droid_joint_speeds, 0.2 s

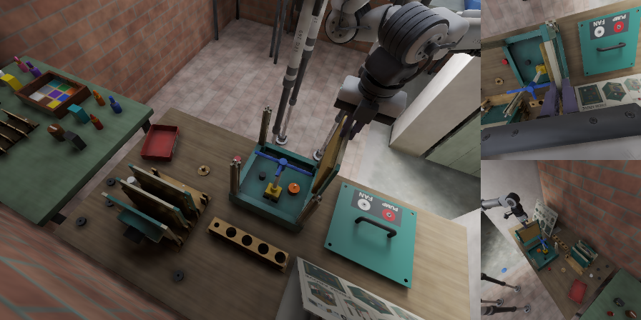R joints -76 106 72 114 68 99 137, 640 109 345, 0 0 -100, -1 100 0, 7. Torso joints 669. Base. Camera 1059 35 748, -50 -22 -84, -45 89 3

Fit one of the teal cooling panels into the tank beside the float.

[-0.02, -0.26, 0.36, 0.25, 0.37, -0.26, -0.08, 1.00, 0.000, 0.000, 0.000, 0.00]
